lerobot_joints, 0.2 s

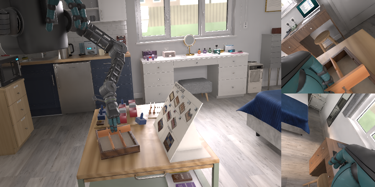R joints 77 67 -49 89 -108 83 -163, 598 -448 606, 0 0 -100, 100 0 0, 96, tips 15 -12 123, 21 106 124, 4 106 125, -13 107 122. L joints 48 31 -102 94 9 -33 53, 408 6 84, 8 -1 -100, -64 77 -6, 1, tips 15 -38 124, 24 -53 125, 6 -53 125, -10 -42 56. Torso joints 568. Base. Camera 1032 -936 590, -42 87 -28, 91 41 -7
{"right_j1.pos": 76.6, "right_j2.pos": 66.6, "right_j3.pos": -49.0, "right_j4.pos": 89.4, "right_j5.pos": -107.6, "right_j6.pos": 83.3, "right_j7.pos": -163.1, "right_grip.pos": 100, "right_thumb_x.pos": 15.0, "right_thumb_y.pos": -12.0, "right_thumb_z.pos": 123.1, "right_index_x.pos": 21.1, "right_index_y.pos": 105.6, "right_index_z.pos": 124.2, "right_middle_x.pos": 4.0, "right_middle_y.pos": 106.3, "right_middle_z.pos": 125.3, "right_ring_x.pos": -12.5, "right_ring_y.pos": 106.7, "right_ring_z.pos": 121.6, "left_j1.pos": 47.9, "left_j2.pos": 31.2, "left_j3.pos": -102.1, "left_j4.pos": 94.4, "left_j5.pos": 8.8, "left_j6.pos": -33.3, "left_j7.pos": 53.4, "left_grip.pos": 1, "left_thumb_x.pos": 15.1, "left_thumb_y.pos": -37.6, "left_thumb_z.pos": 123.7, "left_index_x.pos": 23.6, "left_index_y.pos": -53.2, "left_index_z.pos": 125.5, "left_middle_x.pos": 6.3, "left_middle_y.pos": -53.2, "left_middle_z.pos": 125.4, "left_ring_x.pos": -9.8, "left_ring_y.pos": -42.4, "left_ring_z.pos": 56.1, "t1.pos": 568.4, "forward.pos": 0.0, "left.pos": 0.0, "turn_left.pos": 0.0}

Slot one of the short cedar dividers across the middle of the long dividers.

{"right_j1.pos": 76.7, "right_j2.pos": 66.6, "right_j3.pos": -49.0, "right_j4.pos": 89.4, "right_j5.pos": -107.7, "right_j6.pos": 83.3, "right_j7.pos": -163.1, "right_grip.pos": 100, "right_thumb_x.pos": 14.9, "right_thumb_y.pos": -12.0, "right_thumb_z.pos": 123.1, "right_index_x.pos": 21.1, "right_index_y.pos": 105.6, "right_index_z.pos": 124.3, "right_middle_x.pos": 3.9, "right_middle_y.pos": 106.3, "right_middle_z.pos": 125.3, "right_ring_x.pos": -12.6, "right_ring_y.pos": 106.7, "right_ring_z.pos": 121.6, "left_j1.pos": 45.9, "left_j2.pos": 31.1, "left_j3.pos": -100.5, "left_j4.pos": 93.9, "left_j5.pos": 4.7, "left_j6.pos": -33.0, "left_j7.pos": 54.7, "left_grip.pos": 0, "left_thumb_x.pos": 16.1, "left_thumb_y.pos": -47.3, "left_thumb_z.pos": 120.4, "left_index_x.pos": 22.4, "left_index_y.pos": -47.9, "left_index_z.pos": 123.5, "left_middle_x.pos": 5.9, "left_middle_y.pos": -48.0, "left_middle_z.pos": 123.1, "left_ring_x.pos": -9.7, "left_ring_y.pos": -41.6, "left_ring_z.pos": 56.6, "t1.pos": 568.4, "forward.pos": -0.1, "left.pos": -0.1, "turn_left.pos": 0.0}
